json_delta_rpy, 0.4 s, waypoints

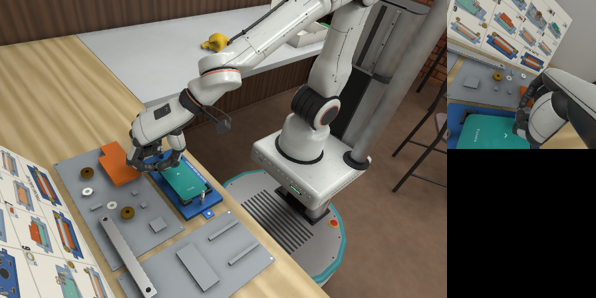R 576 -83 40, 4 -2 -100, 92 -39 5, 0, tips 25 51 155, 26 80 157, 9 63 92, -14 60 81, -31 59 74. Base. Camera 837 396 616, -53 -52 -67, -77 63 12

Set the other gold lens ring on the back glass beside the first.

{"arm": {"position": {"x": -13.0, "y": -13.2, "z": -1.2}, "rotation": {"roll": 0.2, "pitch": -0.2, "yaw": 12.1}, "thumb": {"thumb_x": 0.5, "thumb_y": 4.9, "thumb_z": -1.9}, "index": {"index_x": -0.2, "index_y": -3.3, "index_z": -1.7}, "middle": {"middle_x": 0.1, "middle_y": -0.8, "middle_z": 0.6}, "ring": {"ring_x": -0.2, "ring_y": -0.5, "ring_z": 0.2}, "little": {"little_x": 0.5, "little_y": 0.0, "little_z": -0.1}}, "base": {"forward": 0.2, "left": -0.2, "turn_left": 0.0}}
